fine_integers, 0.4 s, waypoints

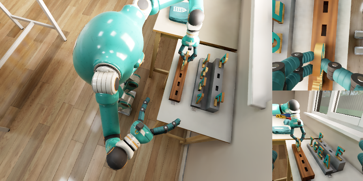R 341 -301 1078, 44 89 -7, 88 -42 22, 126, tips 0 -75 146, 12 74 147, -12 74 147. L 420 107 912, 17 -29 -94, -99 -2 -17, 7, tips 0 12 145, 12 -12 146, -12 -12 146. Base. Camera 293 -469 1647, -12 36 -92, 95 31 0
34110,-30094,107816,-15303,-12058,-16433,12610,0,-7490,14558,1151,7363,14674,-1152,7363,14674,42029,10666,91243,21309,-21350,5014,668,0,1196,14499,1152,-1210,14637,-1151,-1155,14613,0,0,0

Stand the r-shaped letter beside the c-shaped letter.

34067,-30086,107838,-15300,-12079,-16433,12610,0,-7487,14559,1152,7360,14675,-1151,7360,14675,42021,10659,90517,21306,-21346,5014,0,0,-427,13709,1152,48,14126,-1152,76,14075,-68,-13,0
